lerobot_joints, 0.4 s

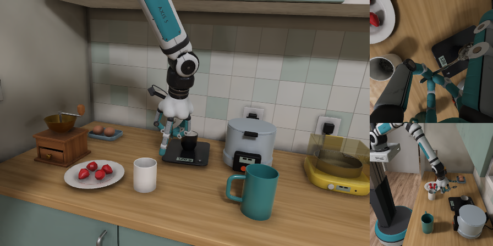R joints 26 55 86 31 32 19, 663 -222 1037, 27 17 -95, 34 -94 -7, 5, tips 0 -9 132, 115 -38 127, 6 8 133, -7 9 133, -87 -28 148. Torso joints 933. Camera -78 -456 1324, 92 24 -30, 27 -96 6
{"j1.pos": 26.4, "j2.pos": 55.4, "j3.pos": 86.0, "j4.pos": 30.6, "j5.pos": 32.3, "j6.pos": 19.2, "grip.pos": 3, "thumb_x.pos": 0.0, "thumb_y.pos": -9.3, "thumb_z.pos": 132.3, "index_x.pos": 114.9, "index_y.pos": -37.7, "index_z.pos": 126.8, "middle_x.pos": 6.3, "middle_y.pos": 8.0, "middle_z.pos": 132.6, "ring_x.pos": -6.9, "ring_y.pos": 9.0, "ring_z.pos": 132.5, "little_x.pos": -86.9, "little_y.pos": -28.3, "little_z.pos": 147.7, "t1.pos": 932.6}

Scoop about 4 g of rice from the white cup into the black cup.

{"j1.pos": 22.1, "j2.pos": 56.7, "j3.pos": 82.8, "j4.pos": 21.6, "j5.pos": 29.0, "j6.pos": 48.5, "grip.pos": 0, "thumb_x.pos": 0.0, "thumb_y.pos": -7.0, "thumb_z.pos": 129.9, "index_x.pos": 118.6, "index_y.pos": -39.0, "index_z.pos": 122.1, "middle_x.pos": 4.0, "middle_y.pos": 5.5, "middle_z.pos": 130.2, "ring_x.pos": -4.9, "ring_y.pos": 6.8, "ring_z.pos": 130.6, "little_x.pos": -91.9, "little_y.pos": -30.0, "little_z.pos": 144.7, "t1.pos": 932.6}
